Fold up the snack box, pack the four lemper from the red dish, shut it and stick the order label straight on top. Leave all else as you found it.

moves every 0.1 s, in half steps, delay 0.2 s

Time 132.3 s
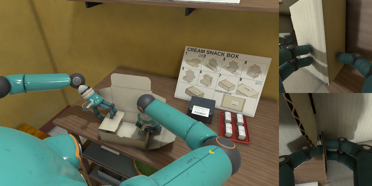C537 R504661396504594535408490537000t500489630i512504629m488504630e543599314 L457654409556579476429561536044t500529630i512467631m488469630e355595395

L497506491504494508500t500498499
L497506489504494508500
Rt500515490i500488491 L497506489504494508500m500502500
L499506489505494506500
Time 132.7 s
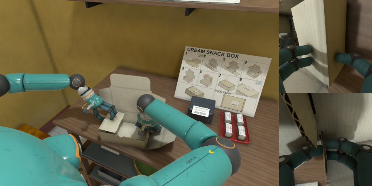C537 R504661396504594535408490537000t500489630i512504629m488504630e543599315 L457654407554582480426558534040t500527628i512469630m488470630e355593396

L499508489505494506500
L497508489504494508500
L499508489504494508500
L499508489504496508500
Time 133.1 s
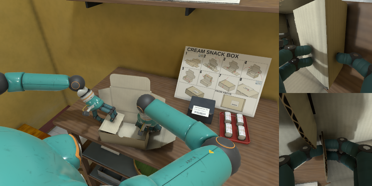C537 R503661396504594535408490537000t500489629i512504629m488504630e543599315 L457655405552584485422554532039t500526628i512469630m488471630e355591396

L500508487505496506500
L500508485505494506500
L500508485504494508500
L500506487504494508500m500501500
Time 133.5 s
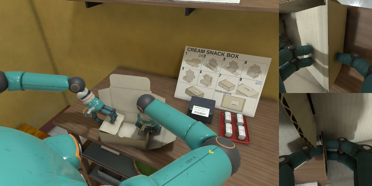C537 R503661396504594535408490537000t500489629i512504629m488504630e543599315 L457655403549587490419550531039t500527629i512469629m488471630e355590396

L500506487504494508500
L499506489505494506500
L500508487505496506500
L501508490504496508500m500501500
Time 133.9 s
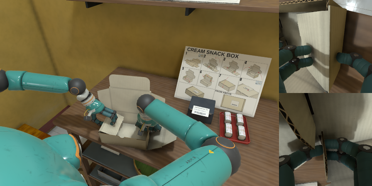C537 R503661396504594535408490537000t500489629i512504629m488504630e543599315 L457656401545589495415545528039t500527629i512469629m488471630e357589397

L501508490503496509500
L500510492505496510500
L499512496507498513500t500498500
L499514496508498513500
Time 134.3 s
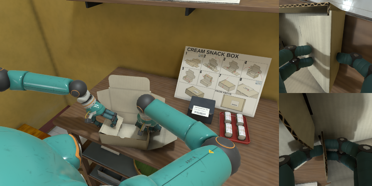C537 R503661396504594535408490537000t500489629i512504629m488504630e543599315 L456656399541591499412540526039t500527629i512470629m488472630e359588397

L499514497510498516500
L499514497510500516500i500502501m500501500
L498512499508500515500
L498514499508498515500
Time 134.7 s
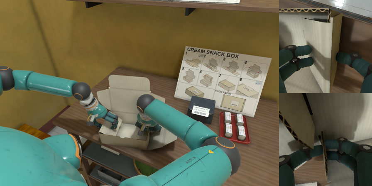C537 R503661396504594535408490537000t500489629i512504629m488504630e543599315 L456658398532595505408529527038t500526629i512470629m488472630e363588398

L497514501508498515500i500503500
L497510501507500511500t500499500m500501500
L497508501506500508500
Li500503500
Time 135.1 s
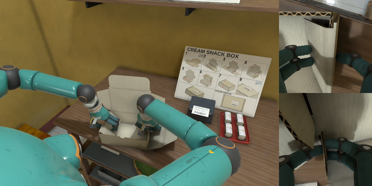C537 R503661396504594535408490537000t500489629i512504629m488504630e543599315 L456660398522597511406519528036t500525629i512470630m488473630e369587399

Lt500499500m500501500
hold
hold
Rt500516490i500488492 L500502500m500501500
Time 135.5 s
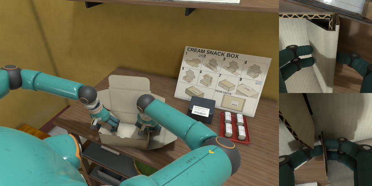C537 R503661396504594535408490537000t500489629i512504629m488504630e543599315 L456661398520597512405516528034t500524629i512472630m488474630e371587399

L497504501502500501500t500499499
L497508501504500501500
L495512503504502501500i500503499
L495514503504502499500t500499500m500501500
L493514502506502500500i500503500e498498499
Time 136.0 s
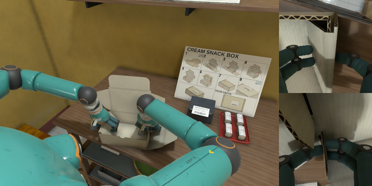C537 R503661396504594535408490537000t500489629i512504630m488504630e543599315 L455662398520597514405515528033t500524628i512472630m488475630e371588399

L493514502506502500500t500498500i500503500m500501500
L495510503504502501500i500503500m500502500
Lt500497500i500504500
Lt500497499i500504499m500503499
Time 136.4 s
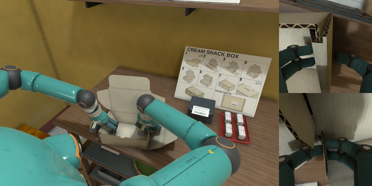C537 R503661396504594535408490537000t500490629i512504630m488505630e543599315 L454664399520596518406514531030t500522628i512473630m488476629e371588399

R500500500500500500500 Lt500497499i500504499
Lt500497499i500505499m500503499
Lt500497499m500503499
L500500500t500497499i500505499m500504499
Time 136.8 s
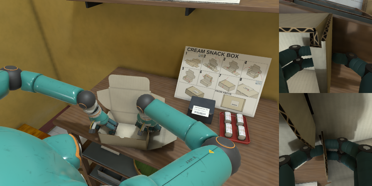C537 R503661396504594535407490537000t500490630i512504630m488505630e543599315 L454665399520596518406514531024t500519627i512476629m488478629e371588399

Lt500497499m500503500
hold
L500502500t500499500i500502500m500501501
L498504499503502499500t500500501m500500501
Lt500501501i500501501m500499501
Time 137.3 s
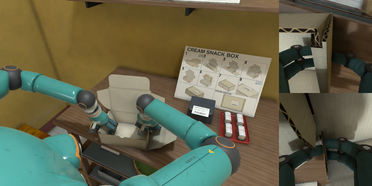C537 R503661396504594535407491537000t500490630i512504630m488505630e543599315 L454665399520596518406514531021t500518627i512478629m488480629e371588399

Lt500502501
Li500500501
L498504499m500499500
Lt500506501i500499500m500496501
Li500499500
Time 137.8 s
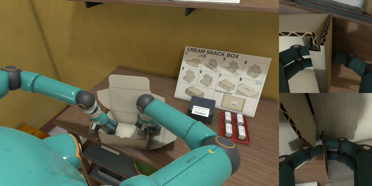C537 R503661396504594535407491537000t500490630i512504630m488505630e543599315 L454665399520596519406514532024t500519629i512477630m488479630e371588399

Lt500499501m500501501
Lt500494500m500505500
hold
Lm500500499
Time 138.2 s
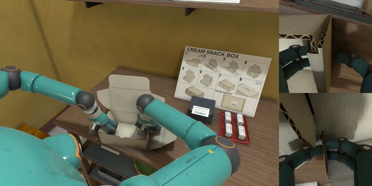C537 R503661396504594535407491537000t500490630i512504630m488505630e543599315 L453665399520596519406514532029t500522630i512475631m488477631e370588399

hold
Lt500499500
Lt500503500m500501500
Lt500497497i500506498m500507498
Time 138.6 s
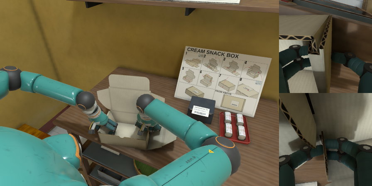C537 R503661396504594535407491537000t500490630i512504630m488505630e543599315 L453665399520596519406514532024t500518629i512475631m488478631e370588399

Rt500515489i500488493m500489494 Lt500491494i500511496m500511496
Lt500487492i500513494m500513494
Lt500490494i500510496m500510495
Lt500489493i500510496m500510495
Li500508497
